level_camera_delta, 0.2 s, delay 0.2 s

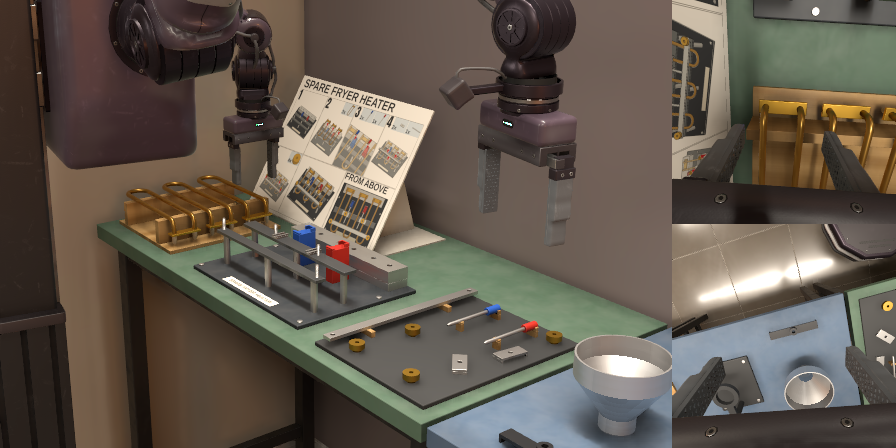R 201 363 1069, 0 100 0, -45 0 89, 110. L -159 585 1975, 0 100 0, -82 0 -58, 70. Base. Camera 702, 0 33 94, 100 0 0

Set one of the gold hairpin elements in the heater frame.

R500500500 L498520506500497500500 B500500500
